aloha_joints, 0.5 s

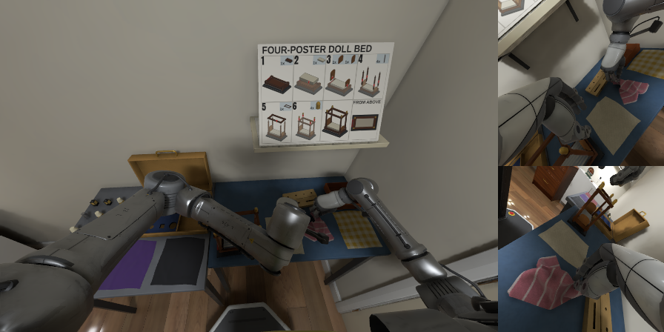R joints 7 40 -8 102 75 -81 -75, 508 -357 74, 14 0 -99, 4 100 0, 0, tips 18 47 133, 25 60 135, 6 56 133, -11 46 60. L joints 64 10 -91 124 23 -103 103, 399 -154 233, 0 0 -100, -95 31 0, 32, tips 15 -26 134, 26 -75 135, 7 -75 136, -11 -43 72. Torso joints 863. Base. Head -4 45. Camera 136 -9 784, 70 -5 -71, -7 -100 0
[1.117, 0.176, -1.582, 2.159, 0.400, -1.793, 1.798, 0.31, 0.015, -0.026, 0.134, 0.026, -0.075, 0.135, 0.007, -0.075, 0.136, -0.011, -0.043, 0.072, 0.115, 0.705, -0.143, 1.775, 1.301, -1.414, -1.301, 0.00, 0.018, 0.047, 0.133, 0.025, 0.060, 0.135, 0.006, 0.056, 0.133, -0.011, 0.046, 0.060, 0.863, 0.000, 0.000, 0.000, -0.069, 0.785]

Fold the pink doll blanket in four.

[1.117, 0.176, -1.582, 2.159, 0.400, -1.793, 1.798, 0.31, 0.015, -0.026, 0.134, 0.025, -0.075, 0.136, 0.006, -0.075, 0.135, -0.011, -0.043, 0.071, 0.139, 0.690, -0.185, 1.682, 1.307, -1.430, -1.313, 0.00, 0.020, 0.068, 0.124, 0.023, 0.048, 0.130, 0.006, 0.049, 0.129, -0.011, 0.047, 0.061, 0.863, 0.000, 0.000, 0.000, -0.069, 0.784]
